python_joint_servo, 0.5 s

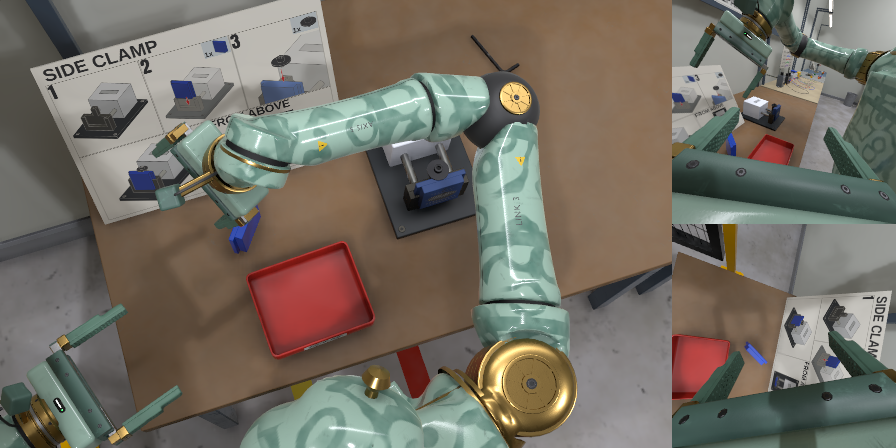R joints 102 37 -78 114 -127 93 126, 495 -70 299, 38 33 -86, 88 17 45, 110. L joints 16 27 -1 137 -101 84 -61, 340 88 305, 6 -100 -7, -100 -6 -3, 110. Torso joints 329. Base. Camera 86 -24 1273, 26 -17 -95, -55 -84 0
right.servo_j([1.773, 0.649, -1.357, 1.991, -2.213, 1.627, 2.203])
right.gripper.move(0.110)
left.servo_j([0.288, 0.475, -0.012, 2.391, -1.762, 1.474, -1.070])
left.gripper.move(0.110)
torso.move(0.329)
base.move(0.000, 0.000, 0.000)

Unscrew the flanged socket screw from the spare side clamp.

right.servo_j([1.854, 0.672, -1.482, 1.969, -2.212, 1.612, 2.333])
